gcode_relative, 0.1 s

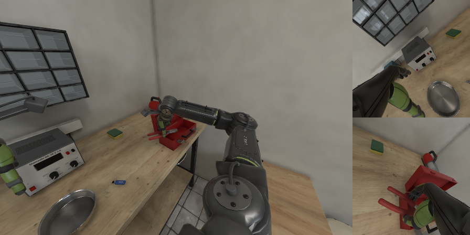R 432 -502 120, -2 1 -100, 79 -62 -2, 43, tips 15 18 124, 24 75 125, 6 75 125, -10 42 56, -22 42 51. L 491 -28 251, 0 0 -100, -100 0 0, 96, tips 15 12 123, 21 -106 124, 4 -106 125, -13 -107 122, -28 -104 102. Camera 71 -80 500, 48 -75 -46, -84 -54 0

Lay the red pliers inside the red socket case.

T1 G91 G1 X-3.8 Y-23.5 Z-1.3 A0.0 B0.0 C1.8 S28.0
